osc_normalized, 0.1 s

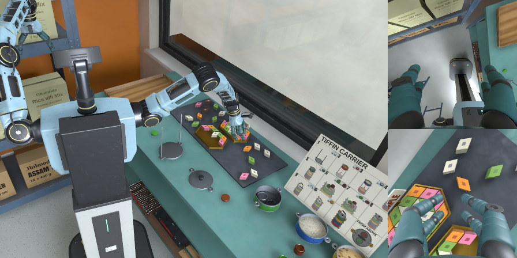R 98 -724 74, -22 -30 -93, -81 59 0, 31, tips 19 -24 131, 19 24 131, -19 24 131, -19 -25 131. L 511 164 439, 0 0 -100, 0 -100 0, 112, tips 19 66 131, 19 -66 131, -19 -66 131, -19 66 131. Base. Camera -946 9 1083, 71 -32 -62, -35 -93 8

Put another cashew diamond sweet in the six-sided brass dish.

[-0.093, -0.083, 0.001, -0.010, 0.006, -0.074, 0.44, 0.000, 0.000, 0.000, 0.000, 0.000, 0.000, 0.000, 0.000, 0.000, 0.000, 0.000, 0.000, 0.000, 0.000, 0.000, 0.000, 0.000, 0.000, -1.00, 0.000, 0.000, 0.000, 0.000, 0.000, 0.000, 0.000, 0.000, 0.000, 0.000, 0.000, 0.000, 0.000, 0.000, 0.000]
